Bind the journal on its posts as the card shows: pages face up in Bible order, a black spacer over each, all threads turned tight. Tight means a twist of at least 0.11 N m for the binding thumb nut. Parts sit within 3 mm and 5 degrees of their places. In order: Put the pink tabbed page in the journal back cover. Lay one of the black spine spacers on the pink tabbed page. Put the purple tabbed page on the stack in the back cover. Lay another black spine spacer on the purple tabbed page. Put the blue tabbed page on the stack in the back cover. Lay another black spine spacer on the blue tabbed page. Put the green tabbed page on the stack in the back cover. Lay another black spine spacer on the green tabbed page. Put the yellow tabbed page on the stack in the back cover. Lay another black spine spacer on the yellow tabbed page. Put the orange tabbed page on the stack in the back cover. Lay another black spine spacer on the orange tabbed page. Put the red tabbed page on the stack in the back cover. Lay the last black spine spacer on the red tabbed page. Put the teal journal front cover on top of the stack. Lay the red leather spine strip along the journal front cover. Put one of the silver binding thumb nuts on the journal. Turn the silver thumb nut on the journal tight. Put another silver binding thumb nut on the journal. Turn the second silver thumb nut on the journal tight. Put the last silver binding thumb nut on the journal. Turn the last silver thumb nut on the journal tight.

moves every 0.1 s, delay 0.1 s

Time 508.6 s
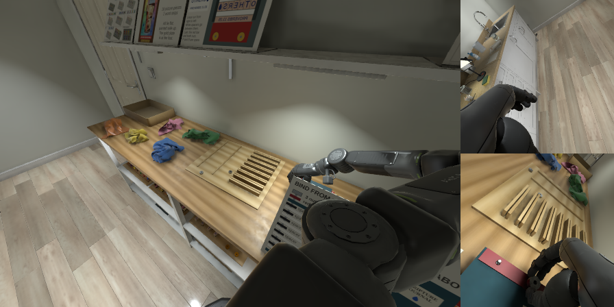C538 R576639366500600500419500558015t514532624i524561625m507564626r491540561l479540555e615546294 L381570216500600500596500471096t515512623i521394624m504394625r487393622l472396602e397554137 E457539

R499500501500464500500t500497500i500502500m500502500
R500500501500460500500t500497500i500503500m500503500
R499499501500460500500m500501500
R499499502500460500500i500503500r500500501l500500501
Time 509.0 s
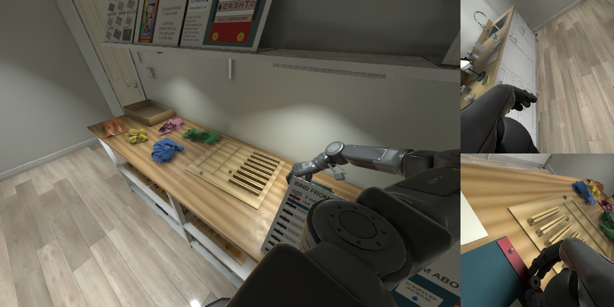C538 R576640366499600500401499513021t514529624i524564625m507567626r491541562l479540556e613553300 L381570216500600500596500471096t515512623i521394624m504394625r487393622l472396602e396554137 E457539

R498499502500459499500t500499500r500500502l500500502
R498499501500460499500t501502501i500496500m500497500r499500504l500499504
R499499500499462499500t501504501m500494500
R499499500499467500500i499495500
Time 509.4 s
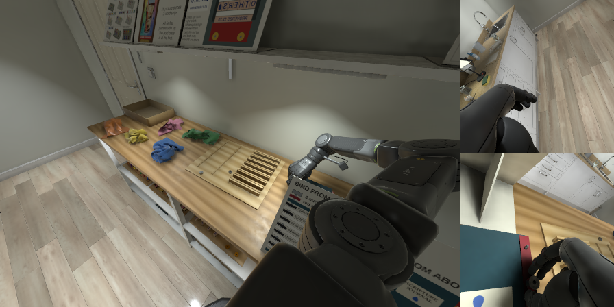C538 R576639366500600500412500453018t515530625i524562626m507564626r490540565l479539559e606557314 L381570216500600500596500471096t515512623i521394624m504394625r487393622l472396602e397554137 E457539

R499499501499481500500t500505500i499496500m500495500r500500501
R499499501500496499500t500505498i499497499m499498498
R499500500500513499500t500509497i499495498m499497498r500500497l500500498
R499500499500527500500l501500497
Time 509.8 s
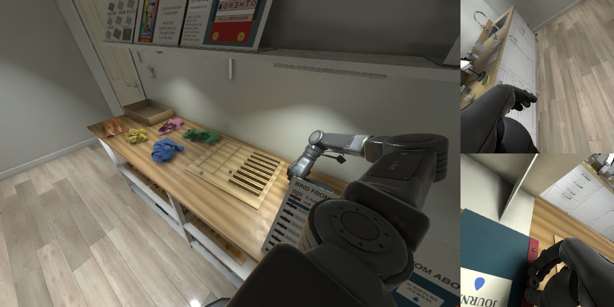C538 R576639366500600500417500444014t515532624i524561625m506562625r490540565l479539559e605557317 L381570216500600500596500471096t515512623i521394624m504394625r487393622l472396602e397554137 E457539

R499499499500542500500t501509498i499495499m500496499
R499499499500553500500r500500497l501501497
R499499499500559500500t502510497i499494498m500495498
R499499499500558500500t502511497i499493498m500494498r500500497l500500498
